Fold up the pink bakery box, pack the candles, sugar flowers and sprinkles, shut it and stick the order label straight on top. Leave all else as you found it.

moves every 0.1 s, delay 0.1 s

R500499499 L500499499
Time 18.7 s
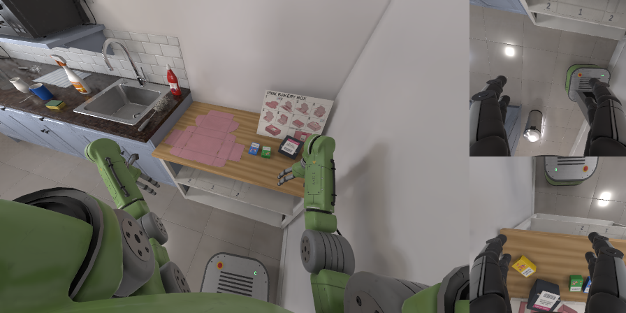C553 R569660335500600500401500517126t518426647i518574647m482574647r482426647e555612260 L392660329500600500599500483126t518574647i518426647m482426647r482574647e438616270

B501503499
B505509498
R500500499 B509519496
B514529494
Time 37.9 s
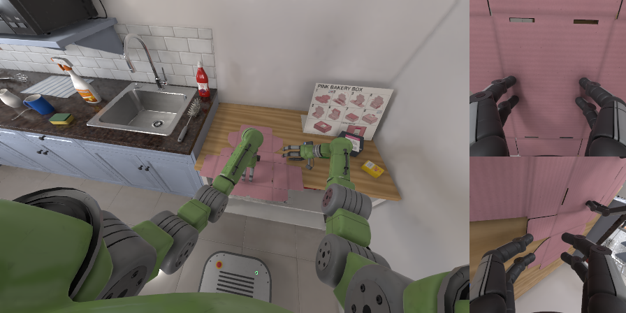C553 R572669383439568540422439485044t518470647i518530647m482530647r482470647e577609290 L518679363501600500517500599101t518558647i518441646m482442646r482557646e479624296

R499501499 L498505497504500500500
R499503499 L498505496507500499500
R499504498 L498505495509499499500i500502501
R500504499501501500500 L498505495510500499500r500501501
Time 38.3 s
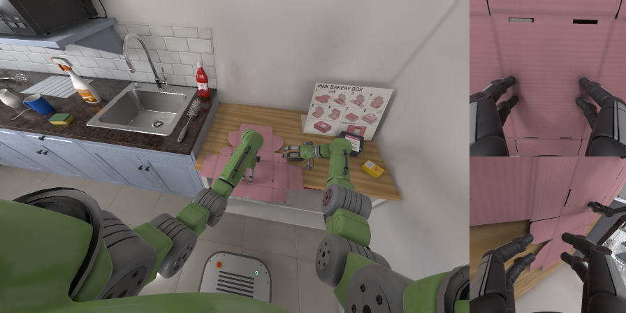C553 R572670382439568540422439485044t518470647i518530647m482530647r482470647e577609290 L517679363502600508516492598101t518558647i518441646m482441646r482558646e477627292

R500504499 L498506496510500498500r500501501
R499504499 L498506496510500498500m500501501
R499504500 L498507497510499499500
R499504500 L498507497509499499500i500502501
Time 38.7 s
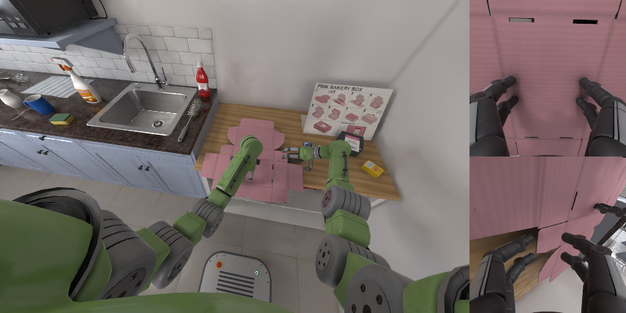C553 R572672383439567541422439485044t518470647i518530647m482530647r482470647e577610290 L517678363504598521516479596101t518558647i518441646m482441646r482558647e474632286

R494503501 L498508498506500499500
R488501502 Lm500502501
R484500503 Li500503501
R485499503
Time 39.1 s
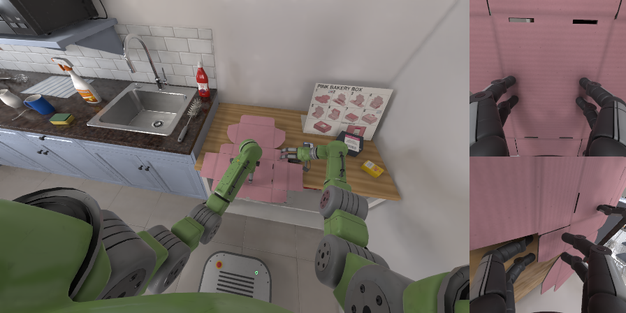C553 R568673383439568541422439485044t518470647i518530647m482530647r482470647e575611290 L517678363505597525516474595101t518558647i518441646m482441647r482558647e473634284

R490498502499500499500 L499509500496500501500
R494497501498500498500 L499510501491500502500i500504501m500503501
R497497501498501498500 L499510502489500502500
R498496502498501498500 L499510501489499502500m500502500
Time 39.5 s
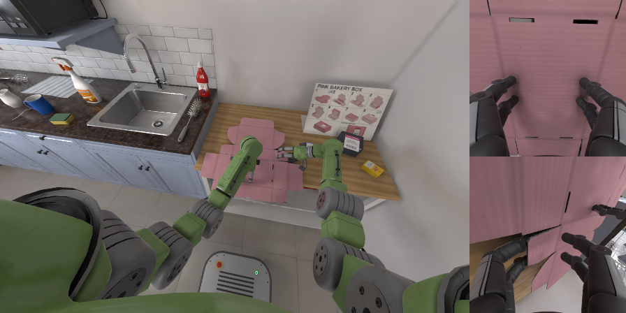C553 R566672384441570540421440487044t518470647i518530647m482530647r482469647e573611290 L518678363503599515516485597101t518558647i518441646m482441647r482559647e476630289

R497496501498501498500 L499510501488499503500
R496494501498501498500 L499510501489500503500m500503500
R490488502496501499500 L499509499493500501500
R482481505493501499500
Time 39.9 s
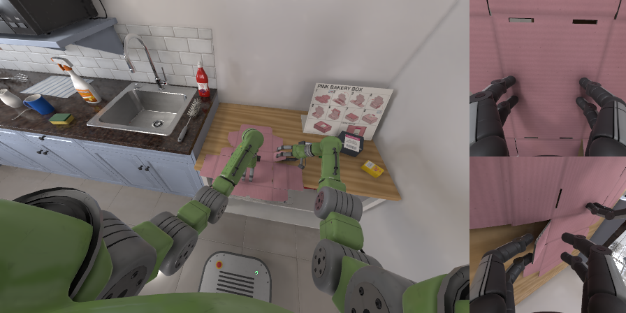C553 R563670384443573538419441491044t518470647i518530647m482530647r482469647e571610289 L517679363500600500517500599101t518558647i518441646m482442646r482559646e479624297

R476481506492501499500r500502500 L498507497i500505501
R472485507492501498500 Lm500502501r500499500
R470492506492501497500r500503499
R469497506494501495500
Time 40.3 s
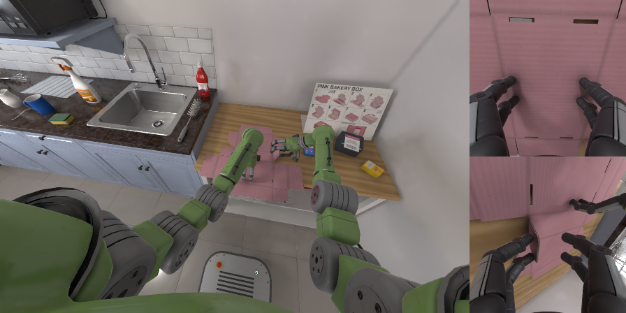C553 R553664387446578530418443499045t518470647i518530647m482530647r482469647e566605294 L518679363501600500517500599101t518558647i518441646m482443646r482559646e479624297

R470504506495501494500
R471510506496501493500r500501500
R474515505495502493500r500499501 Lm500501501r500498501
R478519504495502493500t500502500
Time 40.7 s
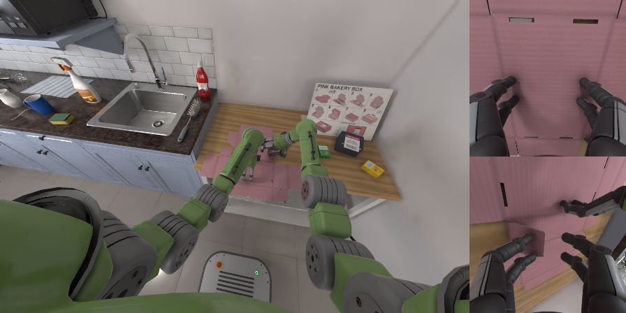C553 R542667389454585525413451504045t518469647i518530647m482530647r482471646e559603297 L518679363501600500517500599101t518558647i518441646m482443647r482559646e479624297

R485519502498502493500
R491516501501501494500 Li500505502
R495509499 Lr500498501
Li500506501
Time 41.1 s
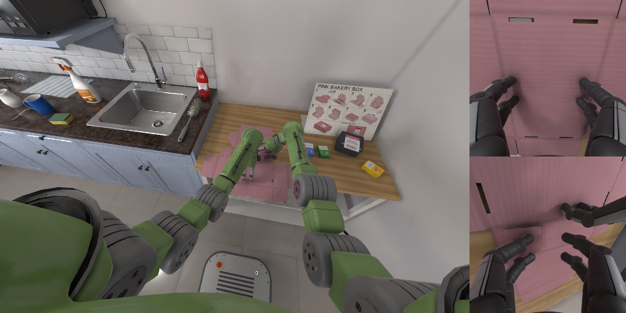C553 R538673390461589525409459506043t518471647i518530647m482530647r482470647e555605298 L518679363501600499517500599101t518558647i518442647m482443647r482559647e479624297

R499503499501500500500
Rt500499500
Lr500497501
R500500499500500502500 Lm500499500
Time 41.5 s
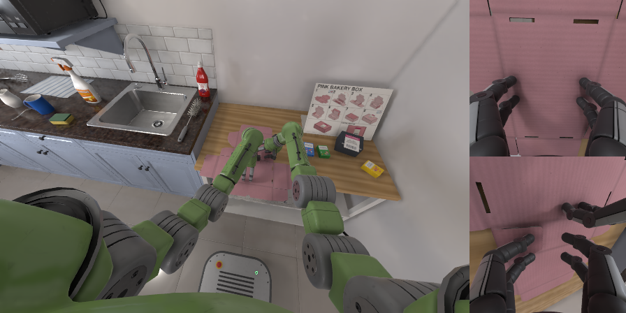C553 R538674390462589526409459506043t518472646i518530647m482530647r482470647e555605298 L518679363501600500517500599100t518558647i518442647m482443647r482559647e479624297

R508487498499499506500t500498500
R519474497498498510500
R535470495498498512500e527488505 Lr500497501
R545477489498498512500e532491503 Lr500497501
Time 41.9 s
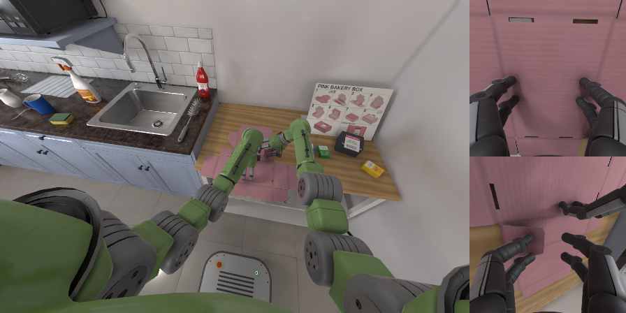C553 R545665388451584523414449505044t518470646i518530647m482530647r482470647e562601299 L518679363501600500517500599101t518558647i518441647m482442647r482558647e479624297

R541487477497499510500e527500492 Lm500500499r500497500
R530495465497499508500
R518503452497499507500 Lr500497500
R510506445497499506500 Li500507501
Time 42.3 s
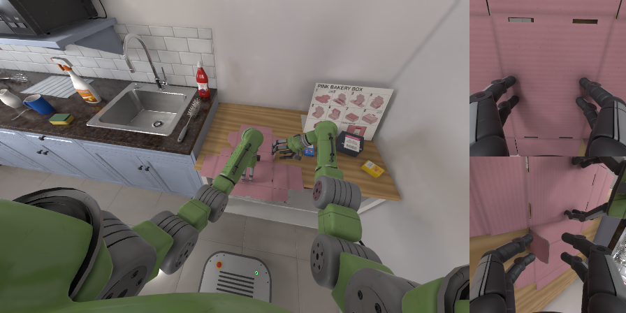C553 R558662375441578520421439506045t518470646i518530647m482530647r482470647e569605290 L517679363501600500517500599101t518558647i518441646m482442646r482558646e478624296

R507507442496499506500
R507508442496499506500 Lm500500501r500496501
R507509442496499506500
R507509442496499506500
